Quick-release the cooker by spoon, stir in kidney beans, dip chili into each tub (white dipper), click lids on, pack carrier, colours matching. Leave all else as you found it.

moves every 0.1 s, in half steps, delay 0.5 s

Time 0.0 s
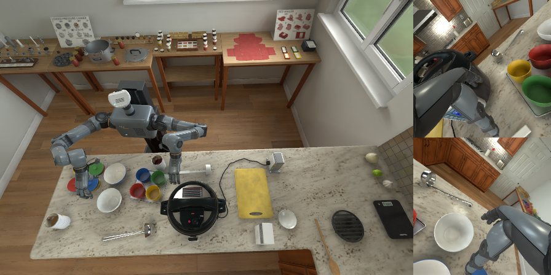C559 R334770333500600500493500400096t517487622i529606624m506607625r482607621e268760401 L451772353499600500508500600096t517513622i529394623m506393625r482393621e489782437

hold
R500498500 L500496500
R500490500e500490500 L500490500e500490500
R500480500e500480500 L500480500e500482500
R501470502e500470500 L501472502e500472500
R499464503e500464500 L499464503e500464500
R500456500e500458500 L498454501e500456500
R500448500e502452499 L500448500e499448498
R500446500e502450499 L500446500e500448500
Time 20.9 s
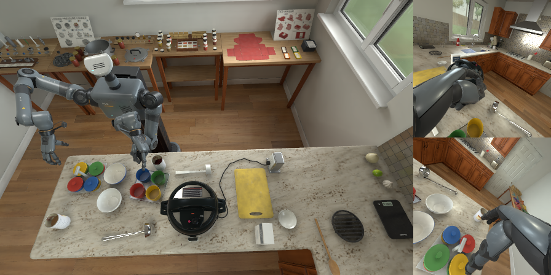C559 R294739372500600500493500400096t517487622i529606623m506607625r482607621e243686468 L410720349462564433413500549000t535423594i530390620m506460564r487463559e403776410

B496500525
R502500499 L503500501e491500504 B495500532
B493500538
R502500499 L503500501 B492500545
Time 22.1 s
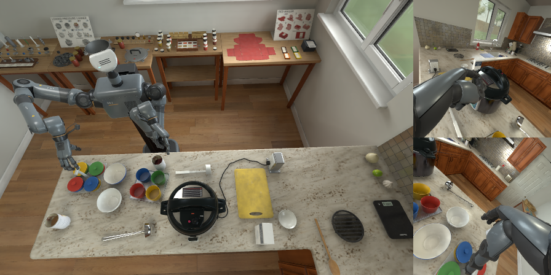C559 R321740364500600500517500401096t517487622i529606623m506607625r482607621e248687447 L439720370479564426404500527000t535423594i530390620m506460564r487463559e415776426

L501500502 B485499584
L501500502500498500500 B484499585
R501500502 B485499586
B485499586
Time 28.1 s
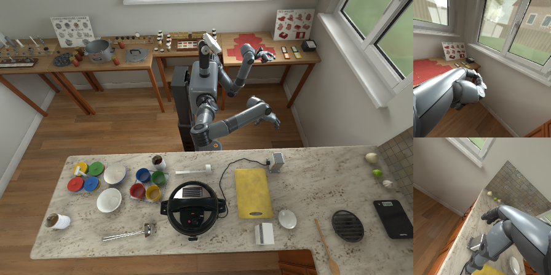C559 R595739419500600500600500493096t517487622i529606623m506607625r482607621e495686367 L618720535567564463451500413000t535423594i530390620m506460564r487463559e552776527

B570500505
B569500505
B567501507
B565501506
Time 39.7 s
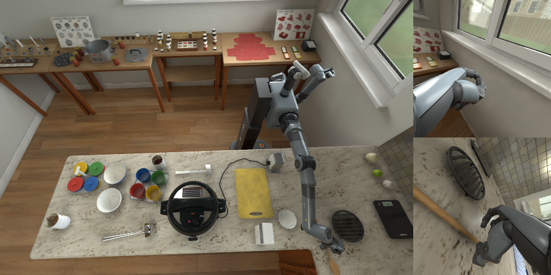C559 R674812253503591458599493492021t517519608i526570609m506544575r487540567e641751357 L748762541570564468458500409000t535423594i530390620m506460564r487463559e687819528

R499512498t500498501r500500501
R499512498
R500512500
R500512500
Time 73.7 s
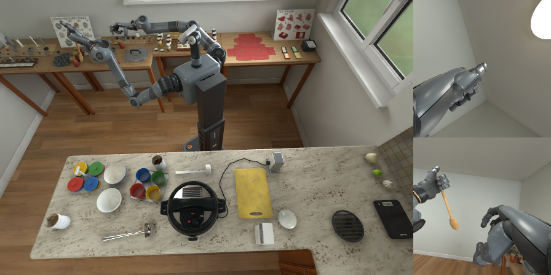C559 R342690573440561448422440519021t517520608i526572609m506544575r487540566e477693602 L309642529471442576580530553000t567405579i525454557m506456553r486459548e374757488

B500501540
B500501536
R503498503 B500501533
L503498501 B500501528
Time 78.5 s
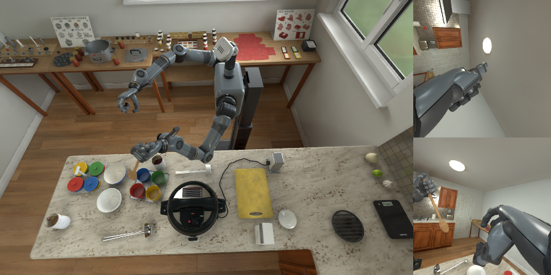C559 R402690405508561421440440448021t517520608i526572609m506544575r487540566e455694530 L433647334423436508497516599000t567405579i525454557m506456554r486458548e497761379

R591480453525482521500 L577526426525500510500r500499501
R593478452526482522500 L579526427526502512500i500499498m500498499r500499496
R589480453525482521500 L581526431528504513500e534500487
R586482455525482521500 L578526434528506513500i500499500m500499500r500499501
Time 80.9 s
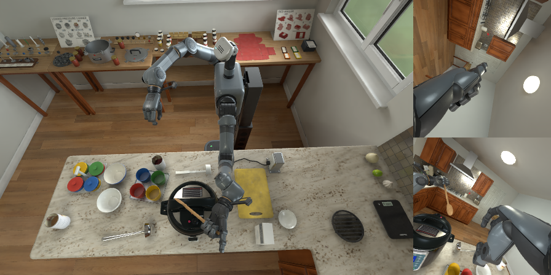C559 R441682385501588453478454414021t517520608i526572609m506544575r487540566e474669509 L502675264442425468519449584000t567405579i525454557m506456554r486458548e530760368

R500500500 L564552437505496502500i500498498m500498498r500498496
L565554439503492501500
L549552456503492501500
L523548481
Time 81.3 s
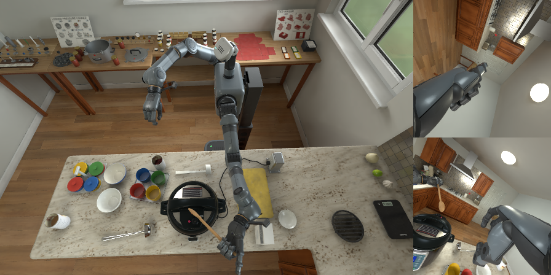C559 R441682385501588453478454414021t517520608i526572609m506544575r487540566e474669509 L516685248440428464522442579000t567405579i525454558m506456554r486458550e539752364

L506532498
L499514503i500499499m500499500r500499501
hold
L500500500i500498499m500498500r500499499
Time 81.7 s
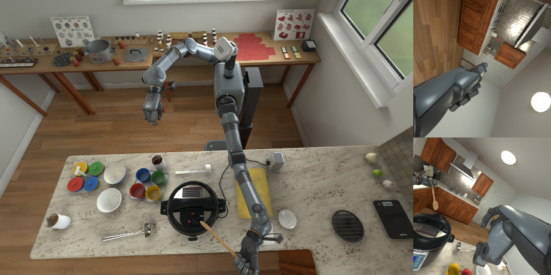C559 R441682384501588453478454414021t517520608i526572609m506544575r487540566e474670509 L530697235442429460520441578000t567405579i525454557m506456553r486458548e543741360

Li500499499
hold
L496502506502500499500i500499500m500499501r500499501
L489510515504500499500
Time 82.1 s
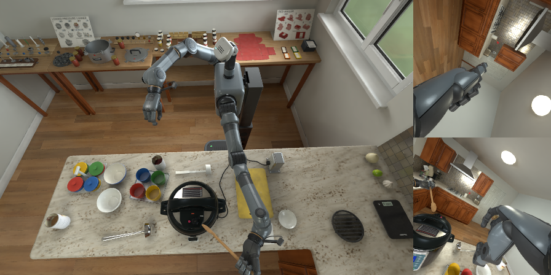C559 R441682384501588453478454414021t517520608i526572609m506544575r487540566e474670509 L532702233443429459519440578000t567405579i525454557m506456553r486458548e543740360

L487512516i500499499m500498499r500499498
L493506509502502499500
Li500499500m500499500r500499501
L501500502500500500500i500499500m500499500r500499501
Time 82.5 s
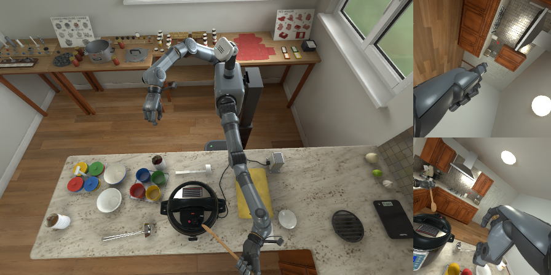C559 R441682384501588453478454414021t517520608i526572609m506544575r487540566e474670509 L532703233443429459519440577000t567405579i525454557m506456554r486458548e543740360

Lr500499501
Li500499498m500498499r500499497
L499498503i500499500m500499500r500499501
L495500504
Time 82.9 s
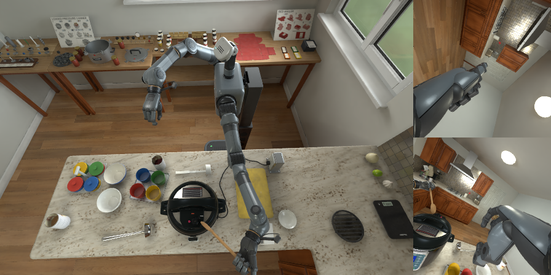C559 R441682385501588453478454414021t517520608i526572609m506544575r487540566e474670509 L530704236442430458519438576000t567405579i525454557m506456553r486459547e543746362

L491500505i500499499m500498499r500499498
L492500507i500499500m500499500r500499501
L493500511
L493500511i500499498m500498499r500499498
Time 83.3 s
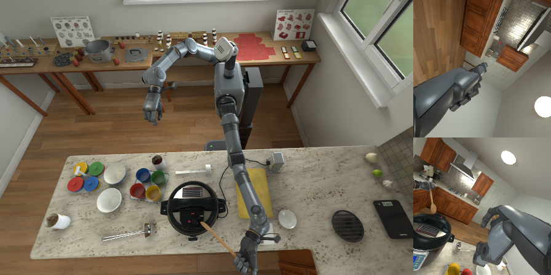C559 R441682384501588453478454414021t517520608i526572609m506544575r487540566e474670509 L530705236442430458519438576000t567405579i525454557m506456554r486458548e543746362

L495498510r500499496
L497498510500498500500
L500500511500496500500
L502502512500496500500i500499500m500499500r500499502
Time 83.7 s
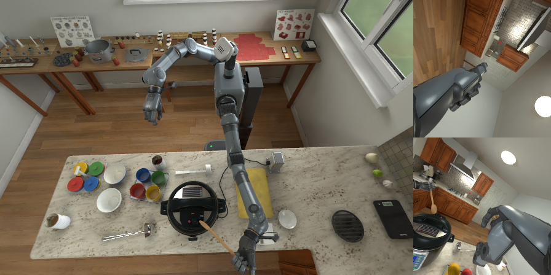C559 R441682384501588453478454414021t517520608i526572609m506544575r487540566e474670509 L528705237442430458519438576000t567405579i525454558m506456554r486458550e542748362

L502502512500494500500
L501500513500494500500r500499501
L501500513500494500500r500499500
R497500503 L501502513501494502500i500499498m500498499r500499499
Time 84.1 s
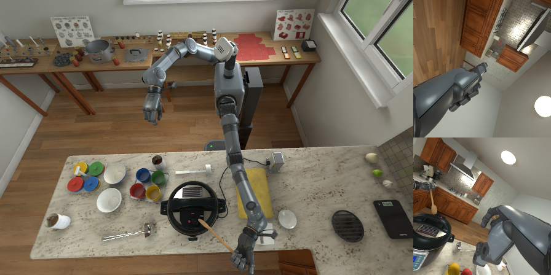C559 R441682384501588453478454414021t517520608i526572609m506544575r487540566e474670509 L528705239442430457518438576000t567405579i525454557m506456553r486458547e541751364

R497500503 L501502513501494502500i500498498r500498497
L501502513501494502500
L501502513501492502500e500518511
L500502511503492501500
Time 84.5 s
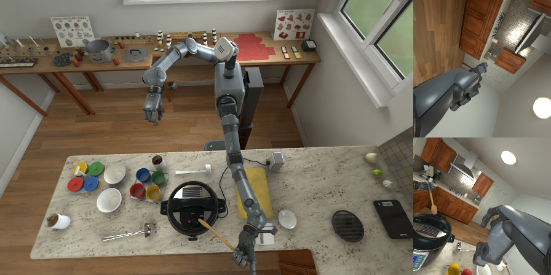C559 R442682384501588453478454414021t517520608i526572609m506544575r487540566e474670509 L529704241444430455515438577000t567405579i525454557m506456554r486458550e541754365

L500504511503494501500
L501502513501494502500
R496500501 L499504509
L496504506
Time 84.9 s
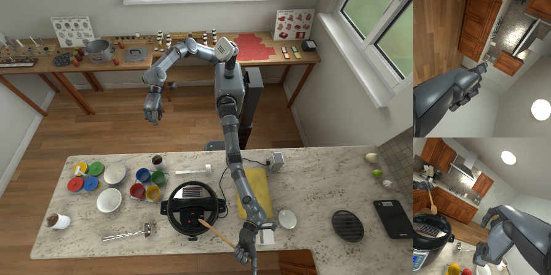C559 R442682384501588453478454414021t517520608i526572609m506544575r487540566e474669509 L531704243446430453512439578000t568405579i525454557m506456553r486458548e541758367

hold
hold
L503504520503486501500
L514504542503474501500
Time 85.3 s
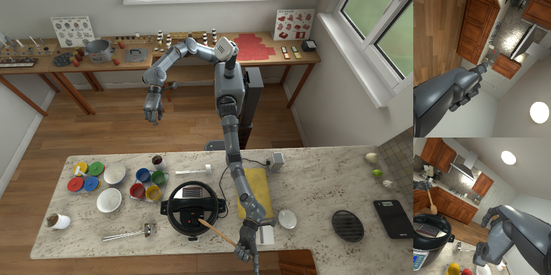C559 R442682384501588453478454414021t517520608i526572609m506544575r487540566e474669509 L532704245448430451508439579000t568405579i525454557m506456553r486458548e541760369

L515502552501470502500
L512502553501470502500
L507504553501470504500
L505506552501470504500
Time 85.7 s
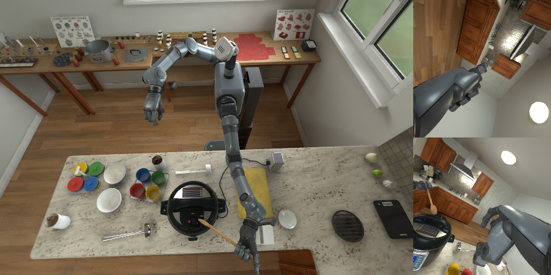C559 R442682384501588453478454414021t517520608i526572609m506544575r487540566e474669509 L533704245448430450507439579000t568405579i525454557m506456553r486458548e541761369

L503506552501470504500
R494502500 L501506553501470504500
L500504556501470502500
L498502556501470502500
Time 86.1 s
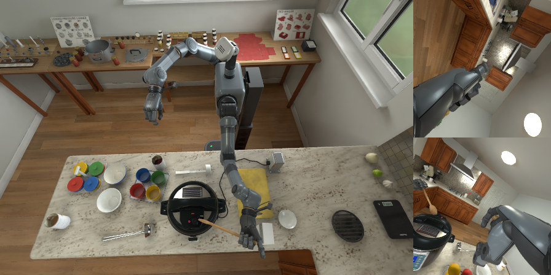C559 R442682385501588453478454414021t517520608i526572609m506544575r487540566e474669509 L539704256459431440489439578000t569406579i525454557m506456553r486458548e533769376

L496502557501470502500e407492537
L493504554501470502500e407484542
L486504554501470504500e401472544
L482504554500470504500e396458548
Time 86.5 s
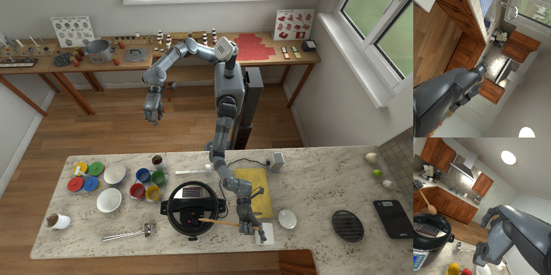C559 R442682385501588453478454414021t517520608i526572609m506544575r487540566e474669509 L541704267473431433473439574000t567405579i525454556m506456553r486458548e516774382

L480504555499470503500e393444551
L481504550501474502500
L483504530501484502500
hold
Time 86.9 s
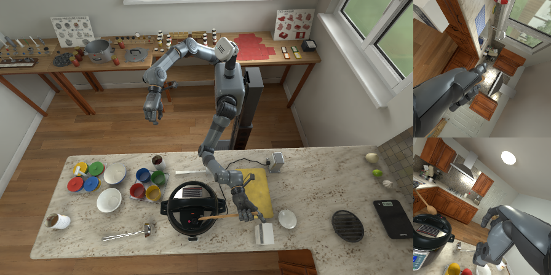C559 R442682385501588453478454414021t517520608i526572609m506544575r487540566e474670509 L543704279489431429457439566000t567405579i525454556m506456553r486458548e499773390

hold
hold
L499500498
L507492502
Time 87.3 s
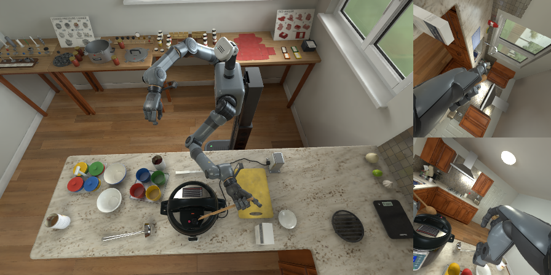C559 R442682385501588453478454414021t517520608i526572609m506544575r487540566e474670509 L542704291503430428445439557000t567405579i525454556m506456553r486458548e479763400

L516486503
L521484505
L517488504
R504498500 L510496503
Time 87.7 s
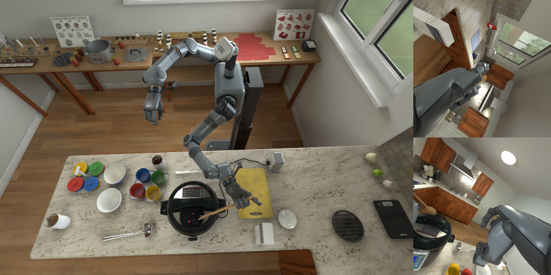C559 R442682385501588453478454414021t517520608i526572609m506544575r487540566e474670509 L542704291504430428444439556000t567405579i525455556m506456553r486458548e476761401

R502500499 L503500501501500502500t498499500
L500500500t496498500i500499499r500499499
Lt495498500
R499500503 L499500496500502500500
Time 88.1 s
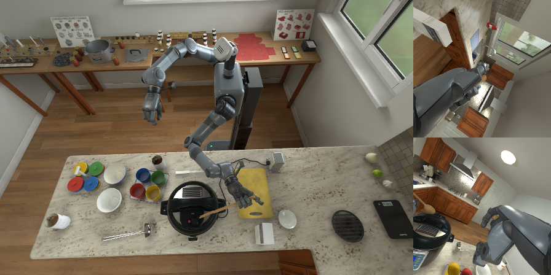C559 R441682385501588453478454414021t517520608i526572609m506544575r487540566e474670509 L544701291504430428445439556000t567405579i525454556m506456553r486458548e478762399

L503502473499514503500t497499499
L508506448496528506500t497499499e584550457
L511508432497536508500t496499499i500499500m500499500r500499501e608554451
L511510427498538507500t497499499
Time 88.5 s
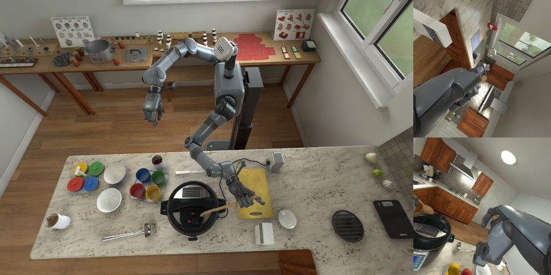C559 R441682384501588453478454414021t517520608i526572609m506544575r487540566e474670509 L545701291505431428445438556000t564404579i525454556m506456553r486458548e479762398

L507508429498538507500
L500508434498538507500t499499500
L492506434498538507500i500498499m500497500r500499497e604510465
L487508432498538505500r500498497e605502467
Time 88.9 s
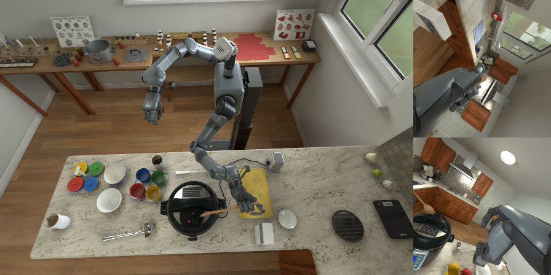C559 R441682385502588452478454414021t517520608i526572609m506544575r487540566e474670509 L546702284497429429455438564000t560402578i525454556m506456553r486458548e487767393

L482510430500538504500t499500500
L475508428501538504500
L467508429501538502500
L461508431503538501500
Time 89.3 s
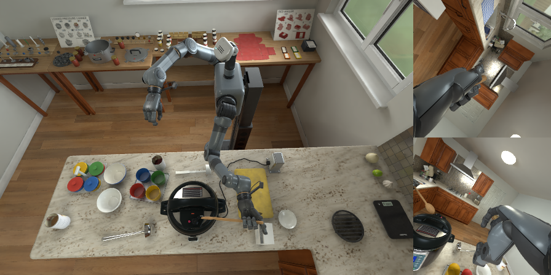C559 R441682384501588453478454414021t517520608i526572609m506544575r487540566e474670509 L546703269482427434477438575000t558401577i525454557m506456553r486458549e508773384

L459508430503540501500
L459506432503538501500
L465506441503532501500
L471504451503526501500
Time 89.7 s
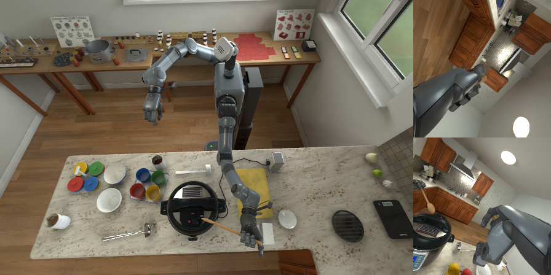C559 R442682384501588453478454414021t517520608i526572609m506544575r487540566e474670509 L541705254467426442501438578000t557401578i525454557m506456553r486458547e528771377

L473504457503524501500
L479500474502516499500
L488496492500508500500
Lm500498499
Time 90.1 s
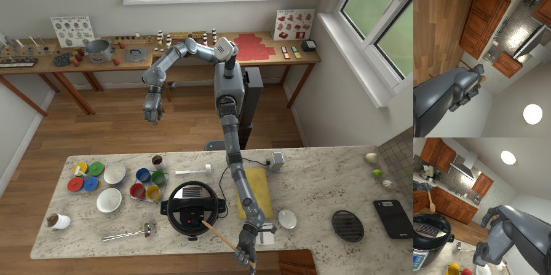C559 R441682385501588453478454414021t517520608i526572609m506544575r487540566e474670509 L532707239453426452523438575000t557401577i525454557m506456553r486458547e542758367

L500498500502500499500t499500500r500499499
hold
hold
hold
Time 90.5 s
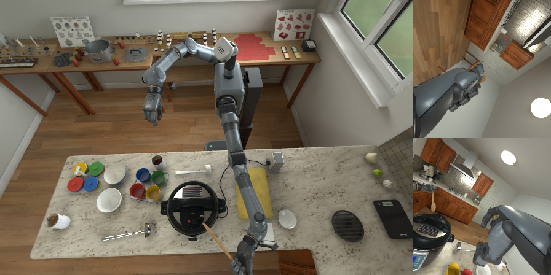C559 R441682384501588453478454414021t517520608i526572609m506544575r487540566e474670509 L527708232448426459533437570000t557401577i525454557m506456553r486458547e543738359

hold
Lt501500500
L503498503
hold
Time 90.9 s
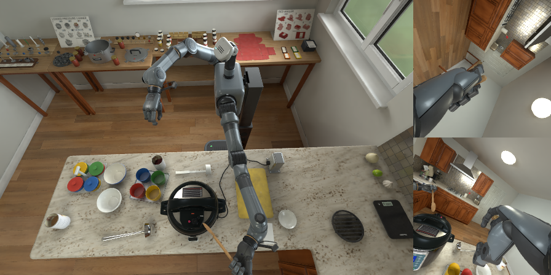C559 R441682385501588453478454414021t517520608i526572609m506544575r487540566e474670509 L526707232447426459534437570000t556401577i525454557m506456553r486458547e543737359

hold
hold
L496502506497502503500
L494504513495502508500
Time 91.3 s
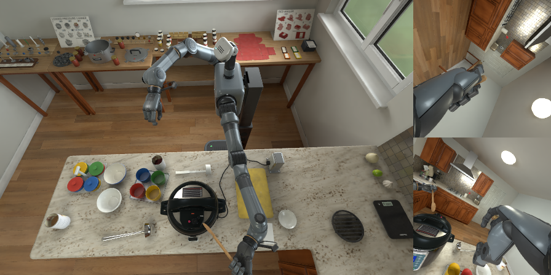C559 R441682385501588453478454414021t517520608i526572609m506544575r487540566e474670509 L526707232447426458534437570000t556401577i525454557m506456553r486458547e543737359

L494506517495504508500
L494506517495504508500i500499500m500499501r500499502
L496502512496502506500
hold
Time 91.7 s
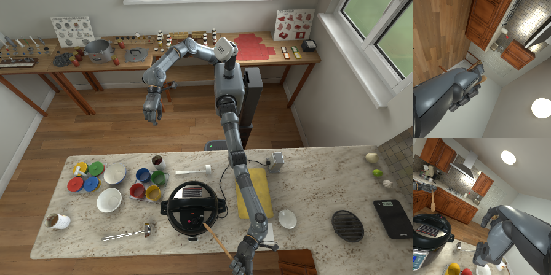C559 R441682384501588453478454414021t517520608i526572609m506544575r487540566e474670509 L527707232447426459534437570000t557401577i525454557m506456553r486458547e543737359

Lr500499501
Li500499500m500499501
Li500499499m500498499r500499496
L497500503r500499496
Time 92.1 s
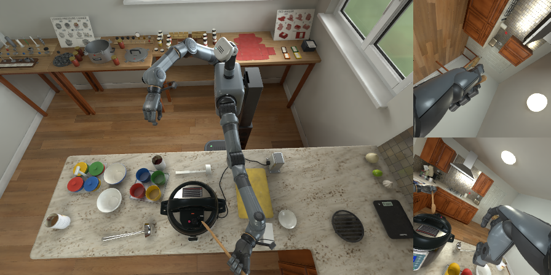C559 R441682384501588453478454414021t517520608i526572609m506544575r487540566e474670509 L526709235451421463539442572000t557401577i525454557m506456553r486458549e541743360

L494500507
L493500509
L493500511
L493500511
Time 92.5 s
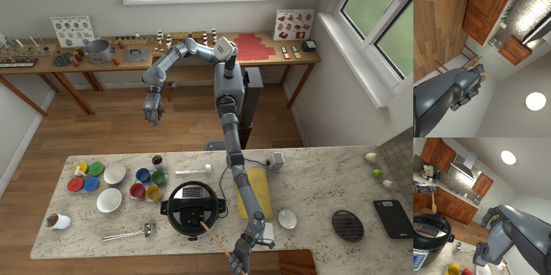C559 R441682385501588453478454414021t517520608i526572609m506544575r487540566e474670509 L525709235451421463539443572000t557401577i525454557m506456554r486458550e541744361

L493500511
L493500511
L497500510500498500500
L498502511500496500500i500499500m500499500r500499502
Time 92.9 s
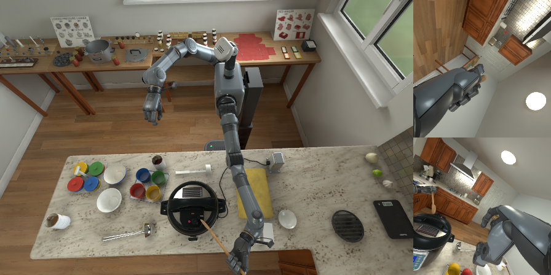C559 R441682384501588453478454414021t517520608i526572609m506544575r487540566e474670509 L524709237451421463539443572000t557401577i525454557m506456553r486458547e540746361

L499502513500494500500r500499501
L499500515500494500500
R495500504 L501500513500494500500r500499500
L504500511501494502500i500498498m500497499r500498497e507520512
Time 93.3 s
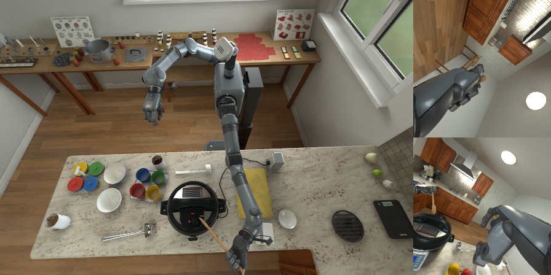C559 R442682384501588453478454414021t517520608i526572609m506544575r487540566e474670509 L524709239451421463539443572000t557401577i525454557m506456553r486458547e540750363

R500500500 L508502510501494502500
L508502510501492502500
L504500511500492500500i500498499
R497498503 L502500512500494500500
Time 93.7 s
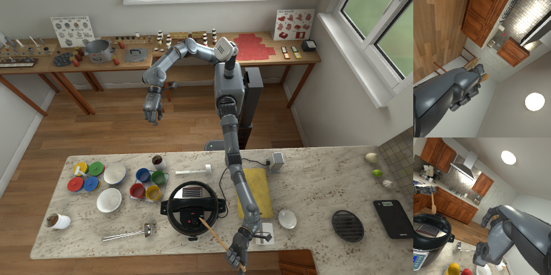C559 R441682384501588453478454414021t517520608i526572609m506544575r487540566e474670509 L524709241452421462536443574000t557401577i525454557m506456553r486458549e540754365

L502502512501494502500
L504502511503492501500
L504502511503492501500
L502500512500494500500
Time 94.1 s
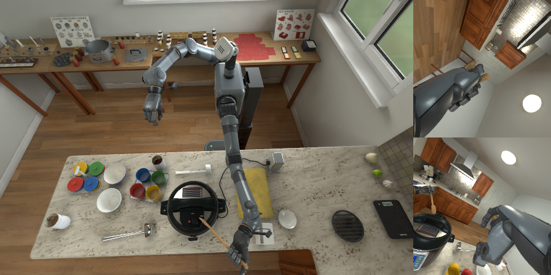C559 R442682384501588453478454414021t517520608i526572609m506544575r487540566e474670509 L526709243455421459533443575000t557401577i525454557m506456553r486458547e541758367

L501500508
L500500504501498502500
hold
hold
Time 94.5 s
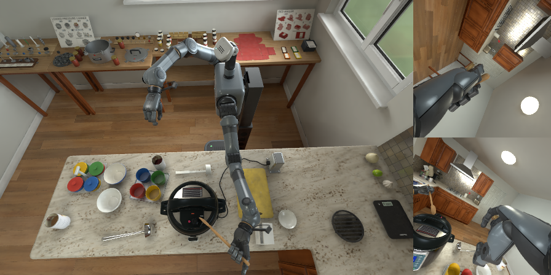C559 R442682384501588453478454414021t517520608i526572609m506544575r487540566e474670509 L528709245456421457529442577000t557401577i525454557m506456553r486458547e540761370

L495506498
L495510493
L493512494
L493512494
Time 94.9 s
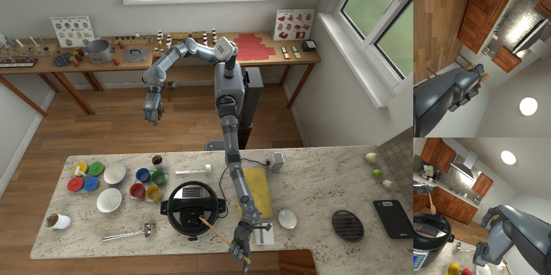C559 R442682384501588453478454414021t517520608i526572609m506544575r487540566e474670509 L528709246457421456527443577000t557401577i525454557m506456553r486458547e540763371

L493510498t503501501
L493504503t505502501
L489502506t507503501
L489502506t508503501
